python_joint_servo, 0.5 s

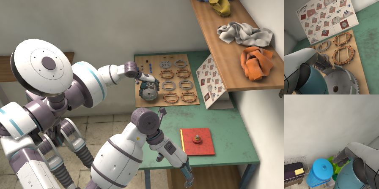R joints 108 14 -58 105 52 -113 70, 686 100 458, 0 0 -100, 100 0 0, 119, tips 21 -14 152, 30 130 154, 6 130 155. L joints -28 4 74 138 39 -77 26, 70 667 89, -1 0 -100, -41 -91 1, 114, tips 21 8 153, 34 -127 154, 9 -125 155. Torso joints 475. Base. Camera 959 -336 1351, -50 52 -69, 75 66 -4
right.servo_j([1.887, 0.252, -1.018, 1.829, 0.902, -1.980, 1.226])
right.gripper.move(0.119)
right.move_thumb(0.021, -0.014, 0.152)
right.move_index(0.030, 0.130, 0.154)
right.move_middle(0.006, 0.130, 0.155)
left.servo_j([-0.494, 0.078, 1.299, 2.402, 0.679, -1.348, 0.448])
left.gripper.move(0.114)
left.move_thumb(0.021, 0.008, 0.153)
left.move_index(0.034, -0.127, 0.154)
left.move_middle(0.009, -0.125, 0.155)
torso.move(0.475)
base.move(0.000, 0.000, 0.000)

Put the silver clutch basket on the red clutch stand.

left.servo_j([-0.470, 0.119, 1.270, 2.413, 0.653, -1.381, 0.477])
left.gripper.move(0.099)
left.move_thumb(0.022, -0.018, 0.157)
left.move_index(0.033, -0.113, 0.157)
left.move_middle(0.009, -0.114, 0.155)
